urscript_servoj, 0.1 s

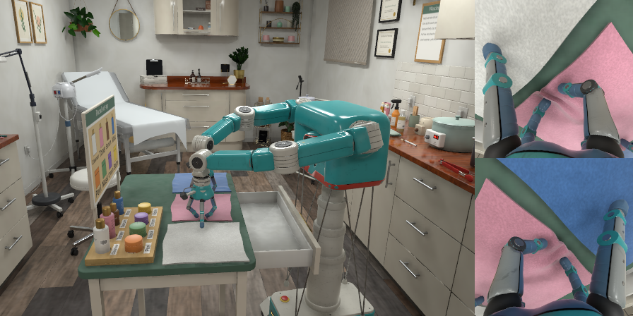R joints 91 13 -91 42 102 -76 -126, 572 -43 834, -1 0 -100, -99 15 1, 31, tips 0 -22 121, 93 0 111, 0 22 121, -94 0 110. L joints 81 25 -72 44 -95 82 26, 609 164 832, 0 -1 -100, 99 -15 0, 20, tips 0 18 119, 91 0 113, 0 -16 118, -93 0 112. Torso joints 400. Base. Camera 783 1386 1426, -23 -93 -29, -97 23 2
servoj([1.5882, 0.2238, -1.5932, 0.7402, 1.7870, -1.3260, -2.1908]) # right
rq_move(192) # right
set_thumb([0.000, -0.022, 0.121]) # right
set_index([0.093, 0.000, 0.111]) # right
set_middle([0.000, 0.022, 0.121]) # right
set_ring([-0.094, 0.000, 0.110]) # right
servoj([1.4071, 0.4360, -1.2628, 0.7754, -1.6549, 1.4393, 0.4519]) # left
rq_move(215) # left
set_thumb([0.000, 0.018, 0.119]) # left
set_index([0.091, 0.000, 0.113]) # left
set_middle([0.000, -0.016, 0.118]) # left
set_ring([-0.093, 0.000, 0.112]) # left
set_torso([0.400])
set_base([0.000, 0.000, 0.0000])

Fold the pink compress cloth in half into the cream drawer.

servoj([1.5865, 0.2251, -1.5958, 0.7454, 1.7833, -1.3205, -2.1864]) # right
rq_move(255) # right
set_thumb([0.000, -0.001, 0.111]) # right
set_index([0.088, 0.000, 0.115]) # right
set_middle([0.000, -0.007, 0.104]) # right
set_ring([-0.089, 0.000, 0.114]) # right
servoj([1.4053, 0.4379, -1.2634, 0.7798, -1.6558, 1.4383, 0.4542]) # left
rq_move(255) # left
set_thumb([0.000, 0.002, 0.111]) # left
set_index([0.087, 0.000, 0.116]) # left
set_middle([0.000, 0.006, 0.106]) # left
set_ring([-0.087, 0.000, 0.116]) # left
